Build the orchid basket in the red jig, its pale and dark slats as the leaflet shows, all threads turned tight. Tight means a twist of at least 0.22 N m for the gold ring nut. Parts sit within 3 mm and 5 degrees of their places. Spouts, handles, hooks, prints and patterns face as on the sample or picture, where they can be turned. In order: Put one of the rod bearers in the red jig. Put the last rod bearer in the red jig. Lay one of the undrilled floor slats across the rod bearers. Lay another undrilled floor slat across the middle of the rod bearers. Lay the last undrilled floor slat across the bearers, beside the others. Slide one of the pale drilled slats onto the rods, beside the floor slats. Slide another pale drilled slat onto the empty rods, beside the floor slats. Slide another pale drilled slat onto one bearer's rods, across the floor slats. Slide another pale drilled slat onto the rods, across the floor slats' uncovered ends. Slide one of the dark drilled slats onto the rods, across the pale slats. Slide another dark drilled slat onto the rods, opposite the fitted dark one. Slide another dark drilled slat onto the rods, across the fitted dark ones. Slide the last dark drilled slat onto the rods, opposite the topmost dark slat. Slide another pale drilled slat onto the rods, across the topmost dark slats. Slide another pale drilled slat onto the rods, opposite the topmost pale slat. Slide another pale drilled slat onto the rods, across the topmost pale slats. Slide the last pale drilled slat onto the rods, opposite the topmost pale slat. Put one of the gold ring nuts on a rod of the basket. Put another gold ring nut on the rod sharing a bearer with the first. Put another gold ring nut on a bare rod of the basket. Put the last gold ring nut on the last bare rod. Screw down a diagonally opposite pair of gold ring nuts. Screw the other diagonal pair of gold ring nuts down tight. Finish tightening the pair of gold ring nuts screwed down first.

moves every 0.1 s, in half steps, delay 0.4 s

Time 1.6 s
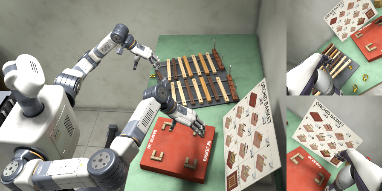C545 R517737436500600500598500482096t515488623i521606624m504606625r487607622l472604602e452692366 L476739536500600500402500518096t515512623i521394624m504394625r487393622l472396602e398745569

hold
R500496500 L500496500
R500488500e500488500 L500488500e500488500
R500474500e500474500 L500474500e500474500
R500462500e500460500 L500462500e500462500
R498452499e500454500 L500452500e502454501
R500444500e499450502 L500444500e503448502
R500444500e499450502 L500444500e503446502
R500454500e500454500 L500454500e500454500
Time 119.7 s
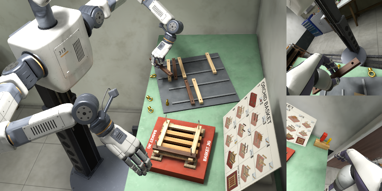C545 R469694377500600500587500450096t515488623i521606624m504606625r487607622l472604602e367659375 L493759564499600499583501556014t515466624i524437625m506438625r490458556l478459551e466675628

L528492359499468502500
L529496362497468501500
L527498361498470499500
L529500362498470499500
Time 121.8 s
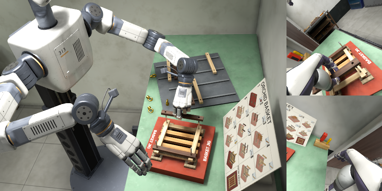C545 R470694377500600500587500450096t515488623i521606624m504606625r487607622l472604602e367659375 L512757473500600498533502594014t515466624i524437625m506438625r490457556l478458551e488721568

L500512500
L500512500t502480493i498511496m500510496
L500512500
L500514500
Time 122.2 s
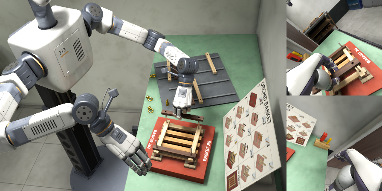C545 R469694377500600500587500450096t515488623i521606624m504606625r487607622l472604602e367659375 L512758473500600498535502594014t515466624i524437625m506438625r490457556l478458551e488721568

L500510500
hold
hold
L500502500
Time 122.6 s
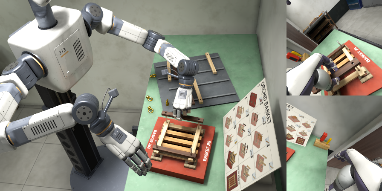C545 R469694377500600500587500450096t515488623i521606624m504606625r487607622l472604602e367659375 L512760473500600498535502594014t515466624i524438625m506438625r490457556l478458551e488722568

L500510500
L500520500
L500536500
L500546500
L500548500
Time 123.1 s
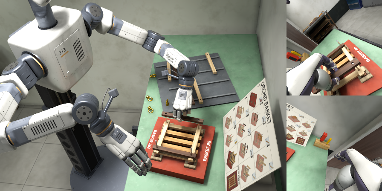C545 R469694377500600500587500450096t515488623i521606624m504606625r487607622l472604602e367659375 L512761473500600498535502594014t515466624i524438625m507438625r490457556l478458551e488722568

L500542500t501485495i499508498m499508497
L499532502t500495498i500503499m500503499
L499520502t500501500i500499500m500499500
L500508500t500503500i500497500m500497500
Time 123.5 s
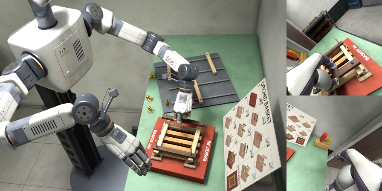C545 R469694377500600500587500450096t515488623i521606624m504606625r487607622l472604602e367659375 L512767473500600498535502594014t515467624i524438625m507438625r490457556l478458551e486724567

L500504500t500504500i500495500m500495500
hold
Lt500504500i500499500m500498500r500501502l500501501
Lt500502500r500501504
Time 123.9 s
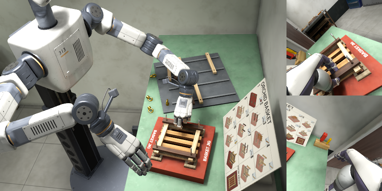C545 R470694377500600500587500450096t515488623i521606624m504606625r487607622l472604602e367659375 L512774473500600498535502594016t515468624i524437625m506437626r490457556l478458551e484726567

L500492500l501502505
L500478500r500501506l501501504
L504468516500506500500
L511468545502514501500r500501505l500500502
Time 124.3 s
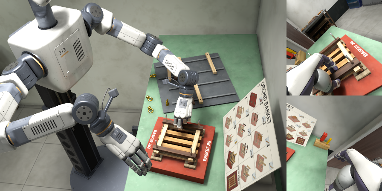C545 R470694377500600500587500450096t515488623i521606624m504606625r487607622l472604602e367659375 L512774473500600498535502594025t515472624i524432625m506432626r490458556l478459551e484726566

L520478581502526501500t500501500i500499500r500500502
L526488610500538500500r500500502l500500502
L529496625500548500500
L531500631502554501500l500500502
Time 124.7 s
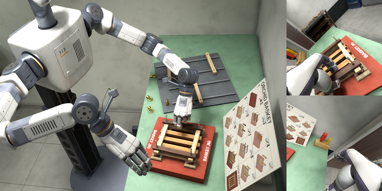C545 R469694377500600500587500450096t515488623i521606624m504606625r487607622l472604602e367659375 L512771474500600498536502593025t515473624i524433625m506432626r490459563l479460556e485725567

L532502629502558501500
L532506629502560501500e511464532
L530512628502560501500l501500501
L532518629503560499500
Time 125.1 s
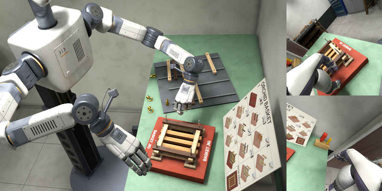C545 R470694377500600500587500450096t515488623i521606624m504606625r487607622l472604602e367659375 L517768493500600499556501583026t515474624i524432625m506432626r490460565l478461558e486721577

L529528625503558499500
L529540618503552499500
L524550599502544501500
L518558573502534501500
